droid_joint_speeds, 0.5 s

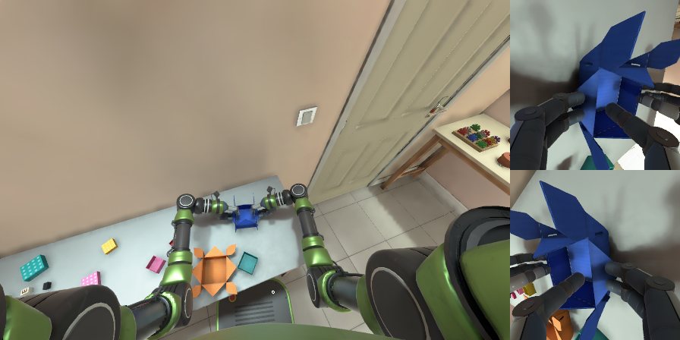R joints 3 1 85 73 -91 85, 460 -58 59, 0 55 -84, 0 -84 -55, 25, tips 0 -22 146, 12 21 147, -12 20 147. L joints 3 1 84 73 -92 85, 461 57 60, 0 -55 -83, 0 -83 55, 25, tips 0 22 145, 12 -21 147, -12 -20 146. Torso joints 706. Base. Camera 105 -8 903, 59 -6 -81, -11 -99 0

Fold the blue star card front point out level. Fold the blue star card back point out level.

[0.02, -0.01, 0.07, 0.00, -0.04, 0.05, 0.66, 0.000, -0.025, -0.001, 0.000, 0.037, 0.002, 0.000, 0.032, 0.001, 0.02, -0.01, 0.07, 0.00, -0.03, 0.05, 0.64, 0.000, 0.025, 0.001, 0.000, -0.027, -0.001, 0.000, -0.037, 0.001, 0.000, 0.000, 0.000, 0.000]
